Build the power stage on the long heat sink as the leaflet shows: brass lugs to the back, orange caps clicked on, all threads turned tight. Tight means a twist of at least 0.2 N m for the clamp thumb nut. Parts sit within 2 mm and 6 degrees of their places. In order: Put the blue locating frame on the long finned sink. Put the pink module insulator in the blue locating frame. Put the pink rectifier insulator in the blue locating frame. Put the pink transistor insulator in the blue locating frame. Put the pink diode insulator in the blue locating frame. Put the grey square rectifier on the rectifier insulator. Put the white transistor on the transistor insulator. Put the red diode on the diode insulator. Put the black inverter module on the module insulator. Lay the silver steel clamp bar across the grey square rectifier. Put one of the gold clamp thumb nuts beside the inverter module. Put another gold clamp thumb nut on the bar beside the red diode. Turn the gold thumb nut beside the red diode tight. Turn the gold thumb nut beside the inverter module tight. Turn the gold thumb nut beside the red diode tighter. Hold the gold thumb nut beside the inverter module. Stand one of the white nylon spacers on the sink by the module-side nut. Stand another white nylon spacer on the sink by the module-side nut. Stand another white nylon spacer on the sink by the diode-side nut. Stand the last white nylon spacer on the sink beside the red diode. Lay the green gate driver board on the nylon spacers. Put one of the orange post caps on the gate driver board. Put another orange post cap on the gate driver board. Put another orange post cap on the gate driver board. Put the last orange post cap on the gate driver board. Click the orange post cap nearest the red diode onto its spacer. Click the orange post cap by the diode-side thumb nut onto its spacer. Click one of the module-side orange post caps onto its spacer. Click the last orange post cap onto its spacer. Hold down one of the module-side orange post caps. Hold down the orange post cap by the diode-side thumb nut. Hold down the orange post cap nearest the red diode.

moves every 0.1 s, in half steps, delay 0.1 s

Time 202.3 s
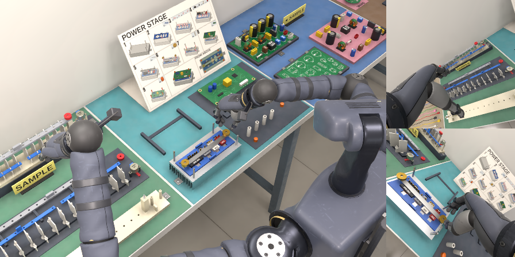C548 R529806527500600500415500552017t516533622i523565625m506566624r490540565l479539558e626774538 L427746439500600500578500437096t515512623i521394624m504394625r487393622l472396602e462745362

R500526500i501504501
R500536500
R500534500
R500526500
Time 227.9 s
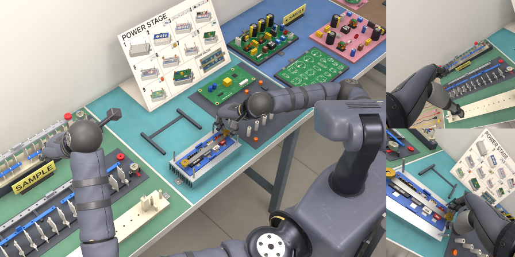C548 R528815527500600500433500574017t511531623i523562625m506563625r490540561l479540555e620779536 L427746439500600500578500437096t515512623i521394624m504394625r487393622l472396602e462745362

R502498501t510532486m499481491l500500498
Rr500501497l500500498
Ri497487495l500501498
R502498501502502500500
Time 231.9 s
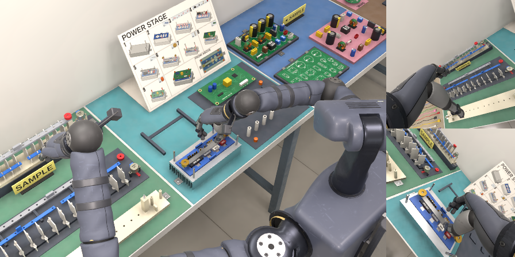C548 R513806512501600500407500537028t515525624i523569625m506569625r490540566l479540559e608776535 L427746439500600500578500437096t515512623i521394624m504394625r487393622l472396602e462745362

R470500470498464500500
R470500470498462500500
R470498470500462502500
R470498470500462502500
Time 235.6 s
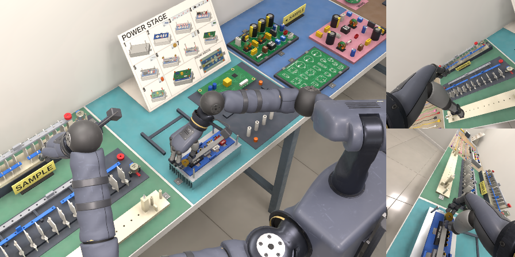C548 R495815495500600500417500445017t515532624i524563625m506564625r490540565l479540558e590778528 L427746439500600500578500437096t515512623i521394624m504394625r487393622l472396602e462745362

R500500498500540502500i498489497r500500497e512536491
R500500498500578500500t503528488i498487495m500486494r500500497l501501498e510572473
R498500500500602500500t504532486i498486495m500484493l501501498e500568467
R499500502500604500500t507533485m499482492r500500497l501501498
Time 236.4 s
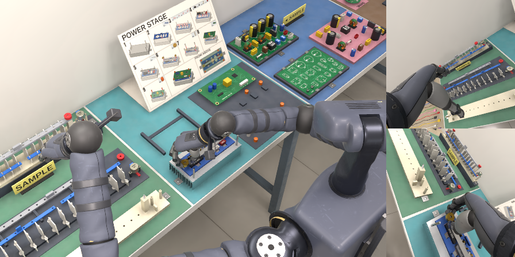C548 R495815494499600500402499519013t505534623i524558624m506565625r490540559l479541553e590791521 L427746439500600500578500437096t515512623i521394624m504394625r487393622l472396602e462745361

Rt516526489i498492497m499484493
Rt506510498i499497499m500494498r500500501
R500498508500502500500t500499500i500501500m500501500r500499501l500500501
Rt500498500i499502500m500502500r500499501
R500498508t500497500i500503500m500503500
Rt500496500i499503500m500504500
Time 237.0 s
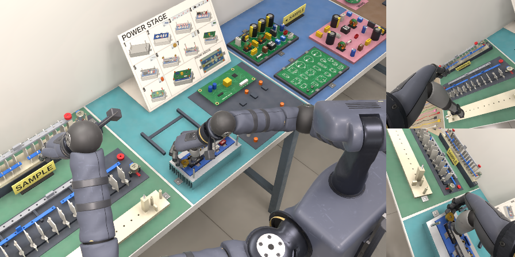C548 R495815494499600500402499519017t504532623i526561624m506567625r490540558l478541553e590791521 L427746439500600500578500437096t515512623i521394624m504394625r487393622l472396602e462745361

Rt505493501i499505500m500503500r500500503l500499502
Rt507495501i499506501m500499500r500500504l501498503
Rt508497501i499506501m500498500r500499503l501498503
Ri499502501r500500502l501499503
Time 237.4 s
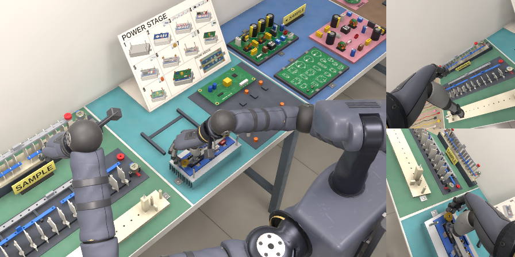C548 R495815495499600500402499520028t510525624i524568625m506569625r490540562l479539555e590791521 L427746439500600500578500437096t515512623i521394624m504394625r487393622l472396602e462745362

R500500500500494500500t503500500r500500502l500500502
R500500500500460498500t502500500r500500502l500500502
R500500500500420498500r500500502
R500500502500400500500l500500502
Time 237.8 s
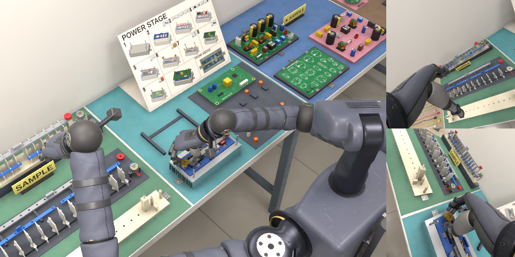C548 R495815495501600500400501500028t514525624i523569626m506568625r491539564l479539558e591789523 L427746439500600500578500437096t515512623i521394624m504394625r487393622l472396602e462745362

R500500502499400502500r500501501
R500498500499430502500r500501501
R500498498
R500498498500494500500
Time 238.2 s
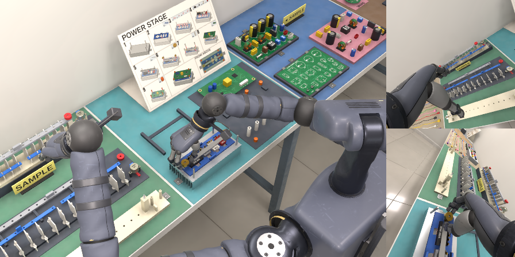C548 R495815495500600500417500445028t515525624i523569626m506568625r491540565l479539560e589786524 L427746439500600500578500437096t515512623i521394624m504394625r487393622l472396602e462745361

hold
Rt500502500i500496500m500497500
Rt500504500i500494500m500495500
Ri500494500m500495500
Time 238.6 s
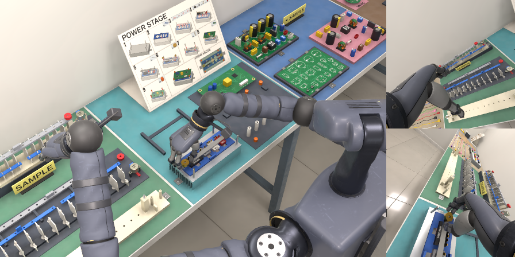C548 R495815495500600500417500444026t515526624i523567626m506567625r491540566l479539560e589786524 L427746439500600500578500437096t515512623i521394624m504394625r487393622l472396602e462745361

Rt500504500i500494500m500495500
Rt500499500i500498499m500499499
Rt501510498i499494498m500495498r499500499l500501499
Rt503524492i498488496m499489495r499500497l501500498
Rt504534485i497483493m499483492l501500497
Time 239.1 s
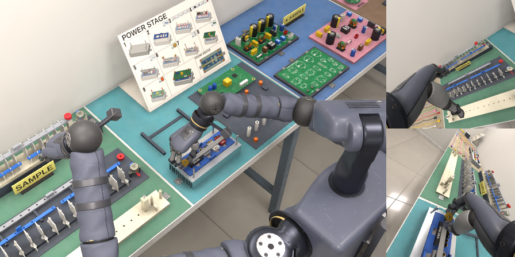C548 R495815495500600500417500445018t515530624i524562625m506563625r490540565l479539559e589786524 L427746439500600500578500437096t515512623i521394624m504394625r487393622l472396602e462745361

Rr500500497l501500497
R500500502500516500500t503532486i497482493m499482492r500500497
R500498502500538500500l501500498
R500498502500550500500r500500497l500500498
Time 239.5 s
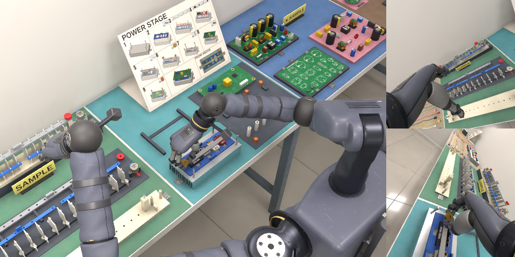C548 R495815495500600500411500455016t514531624i523561625m506563625r490540561l479539556e591787524 L427746439500600500578500437096t515512623i521394624m504394625r487393622l472396602e462745361

R501500504500552500500t505532486l500500498
R499500504500538502500
Rt509532486i498485495m499480491r500501498l500501498
hold
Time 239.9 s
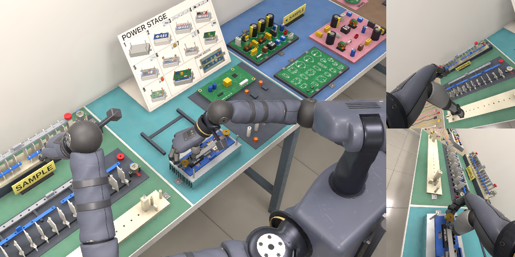C548 R495815494499600500402499479015t509531623i523559625m506564626r490540559l479539554e592788524 L427746439500600500578500437096t515512623i521394624m504394625r487393622l472396602e462745361

Rt511532486r500501498
hold
R499500504501510498500t511532486i497485494m500482491r500501499l500501499
R501500504501522498500
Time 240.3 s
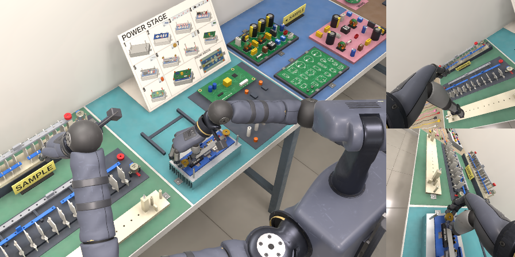C548 R495815494499600500402499480014t511532623i524559625m505563626r490541557l478540552e592788524 L427746439500600500578500437096t515512623i521394624m504394625r487393622l472396602e462745362

R501500504500528500500
R501500504500530500500t511532486i496485493r500501499l500501499
R499500504500530500500
R499500504502528500500t513532486m500481491r499501499
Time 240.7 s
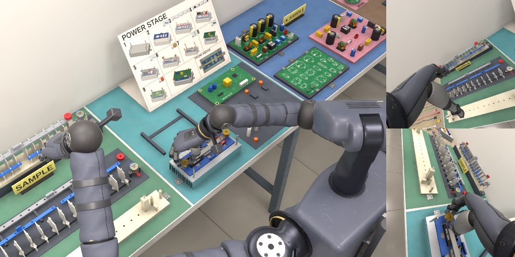C548 R495815494499600499400499501013t509532623i525558625m505563625r490542556l478542551e591789523 L427746439500600500578500437096t515512623i521394624m504394625r487393622l472396602e462745361

R501498506502524500500
R499498506500522500500t516532485
R499498506500516500500
Rt518532485m500480490
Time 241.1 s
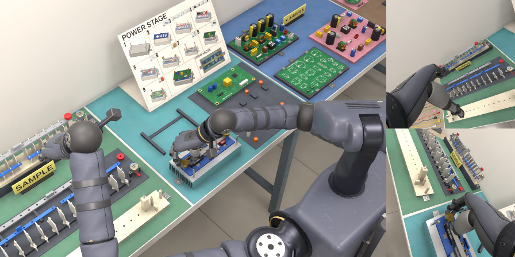C548 R495815494499600500401499513013t507532623i525557624m505563626r489543556l478542551e591790522 L427746439500600500578500437096t515512623i521394624m504394625r487393622l472396602e462745361

hold
Rt519532485i496486494m501480490
Rt515528488i496488495m503483491
Rt508512497i498495498m501493497
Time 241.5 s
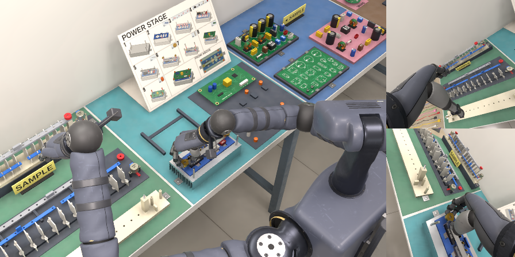C548 R495815494499600500401499514013t508532623i525558625m505563626r489543556l478542551e590790522 L427746439500600500578500437096t515512623i521394624m504394625r487393622l472396602e462745361

Rt499500500i500500499m498500500
Rt500498500i500501500m498501500
Rt500497500i500503500m499503500
R501500506t501497500i499503500m499504500
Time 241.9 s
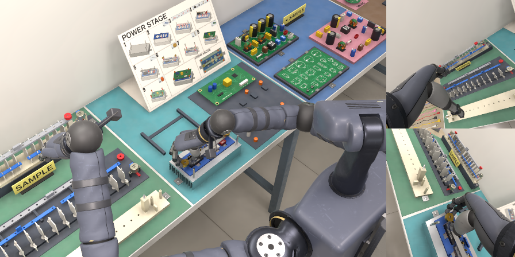C548 R495815495499600500401499515019t507529623i526561625m503565626r489543556l478542551e590790522 L427746439500600500578500437096t515512623i521394624m504394625r487393622l472396602e462745362

Rt504494500i500506500m501504500r500499504l501499503
Rt505496501i499507500m502502500r500499503l500499503
Rt506498501i498506500m503501499r500498507l501498506
Ri498502501r500499504l500499503
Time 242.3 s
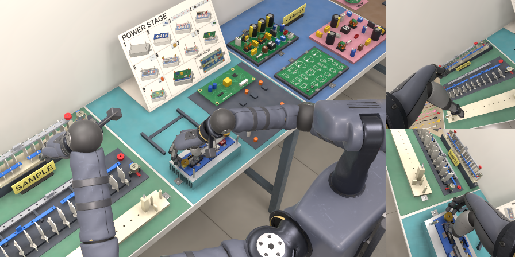C548 R495815495499600500401499516029t512525624i525569625m505569626r490541560l478541554e590790522 L427746439500600500578500437096t515512623i521394624m504394625r487393622l472396602e462745362

Rl500500503
R500490500t501500500i500499500m501500500r500500502l500500502
R500476500t501500500
R500456498r500500502
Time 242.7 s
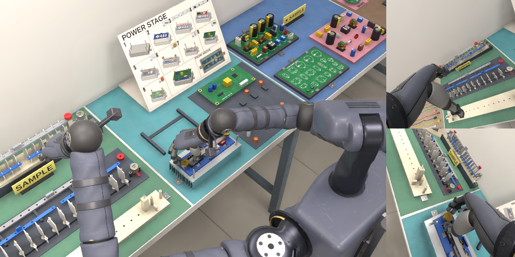C548 R495813495499600500401499516028t514525624i524568625m506569625r490541563l478540557e590790522 L427746439500600500578500437096t515512623i521394624m504394625r487393622l472396602e462745362

R501446498r500500502l501500501
R500458500
hold
R500496502r500500501l500499501
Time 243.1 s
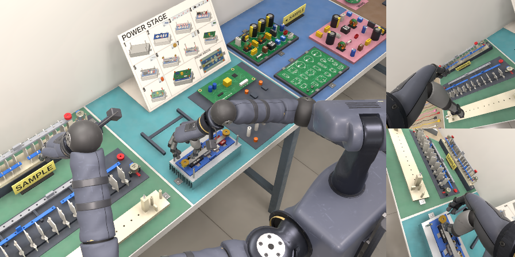C548 R495805495499600500401499516028t515525624i524568625m506569625r490541565l478540559e588786523 L427746439500600500578500437096t515512623i521394624m504394625r487393622l472396602e462745361

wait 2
Rl501500500
Rt500499500i500501500
Rt500493501i499509502m499493496
Rt500481502i496522502m499482482
Rt501471501i496530500m499475462
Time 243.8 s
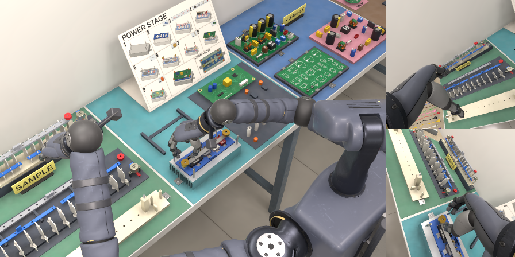C548 R495804495499600500401499516033t514521625i523574627m506565622r490540566l479539559e588785523 L427746439500600500578500437096t515512623i521394624m504394625r487393622l472396602e462745361

Rt501471498i495526497m500482460
Rt500480497i494516496m501495473
Rm501499488
Rm501500495
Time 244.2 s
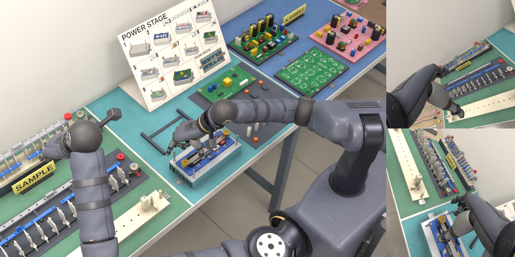C548 R495805495499600500401499516067t515491624i518603625m506543581r490540566l479539559e588785523 L427746439500600500578500437096t515512623i521394624m504394625r487393622l472396602e462745361

Rm500500496
R502496501t500506501i500494502
R508488506t500515502i500489502
R518480514t500515501i500489501
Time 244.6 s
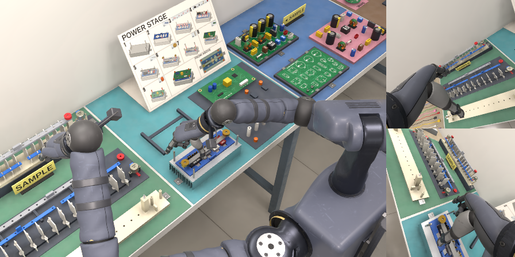C548 R495804495499600500401499516070t515489623i515605624m506544575r490540566l479539559e588785523 L427746439500600500578500437096t515512623i521394624m504394625r487393622l472396602e462745361

R533482527t500512500i500489500
R551488541t500510500i500490500
R566496554t500512500i500488500e572496534
R575500562500498498500t500513500i500489500
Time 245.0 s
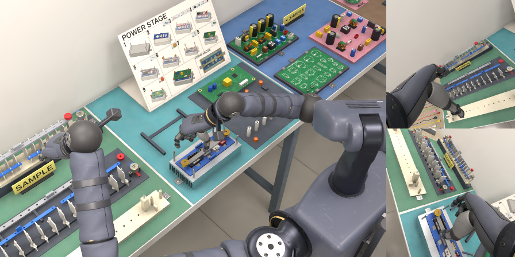C548 R504801502499600500401499516042t515508625i515587626m506544575r490540566l479539559e598784529 L427746439500600500578500437096t515512623i521394624m504394625r487393622l472396602e462745362

R578500566t500510500i500489500
R579500563500498500500t500509500i500488500
R579500563500498500500t500508500i500488500
R577500564500496498500t500508500i500494500
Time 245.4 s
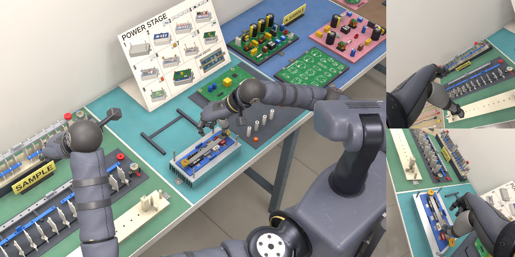C548 R520801515499600500401499515022t515521625i515573626m506544574r490540566l479539559e618784534 L427746439500600500578500437096t515512623i521394624m504394625r487393622l472396602e462745362

R577502564t500504500i500495500
R577506564500498500500t500501499i500496499
R577514562500498500500t501506498i501491498m500500498r500500499l500500499
R572526559t500501500i500499500m500500499r501500500l500500501
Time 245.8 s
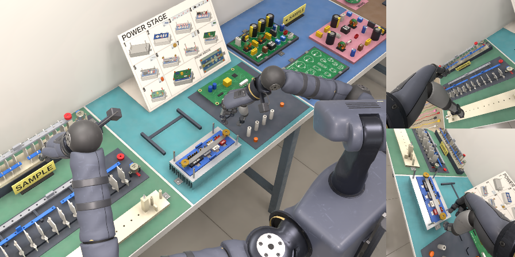C548 R537802529499600500401499512013t515526624i515566625m506544574r490540566l479539559e638782534 L427746439500600500578500437096t515512623i521394624m504394625r487393622l472396602e462745362

R559544550500498500500m500500501l500500501
R544558537m500500501r500500501
R526558524
R513552511
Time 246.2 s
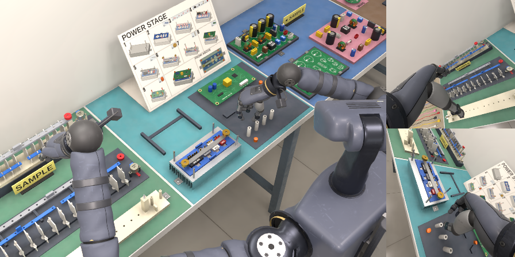C548 R548810538499600500401499511012t515528624i515565626m506543574r491540566l479539560e649782532 L427746439500600500578500437096t515512623i521394624m504394625r487393622l472396602e462745362

R505540505
R502524501l500500499
R500510500
hold
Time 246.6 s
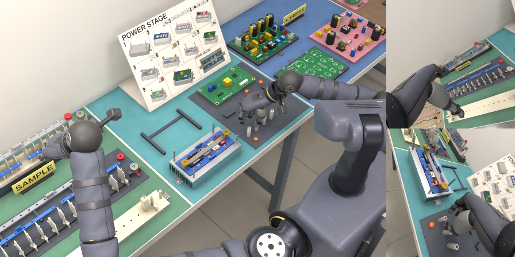C548 R549819540500600500401500511012t515527625i515566626m506543574r490540566l479539560e652784530 L427746439500600500578500437096t515512623i521394624m504394625r487393622l472396602e462745362

hold
R500512500
R500522500500498498500
R501526498
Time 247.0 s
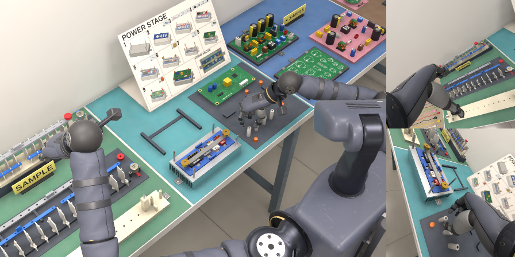C548 R549821540500600500401500511012t515527625i515566626m506544574r490540566l478539559e652785529 L427746439500600500578500437096t515512623i521394624m504394625r487393622l472396602e462745362

R500520498
R500516500
R500510500
R500506500
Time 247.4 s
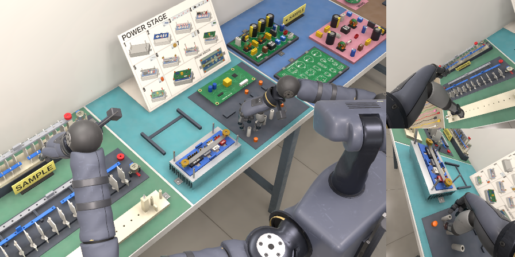C548 R549825539500600500401500510012t515527625i515566626m506544574r490540566l478539559e652786529 L427746439500600500578500437096t515512623i521394624m504394625r487393622l472396602e462745362

hold
hold
hold
Rt500506500i500495500
hold
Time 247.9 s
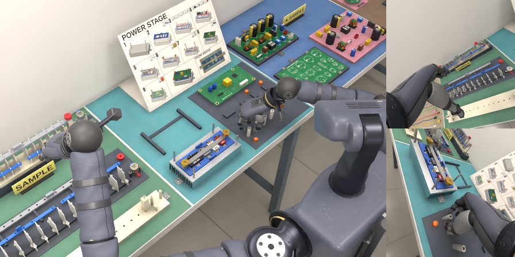C548 R549825539500600500401500511011t515528625i515565626m506543574r490540566l478539559e652786529 L427746439500600500578500437096t515512623i521394624m504394625r487393622l472396602e462745362

Rt500506500i500494500
Rt500505500i501494500
Rt500505500i501494500
Rt500502499i500497499
